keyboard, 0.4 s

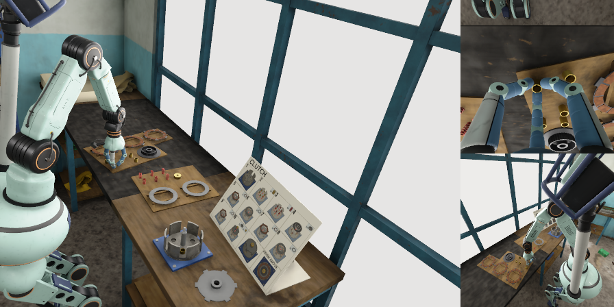R -410 896 1402, 0 100 -1, -9 1 100, 15, tips 0 -16 146, 13 7 146, -14 8 146. Base. Camera 922, 7 48 88, 99 -15 0

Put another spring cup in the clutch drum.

> r2 x15 thumb 0 6 -3 index -6 -4 -4 middle 6 -3 -4
